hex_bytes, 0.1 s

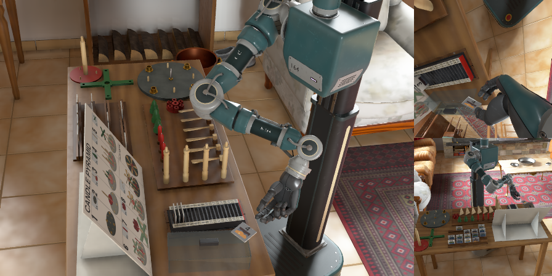R 202 1072 1007, -69 21 -69, 18 98 11, 25, tips 15 27 124, 24 67 126, 6 67 126, -10 40 66, -21 39 60. Base. Camera 1155, 3 63 78, 100 -5 0

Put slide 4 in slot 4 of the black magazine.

80782982280A7FB801BE8800800800800800800800800800800800800800800800800800800
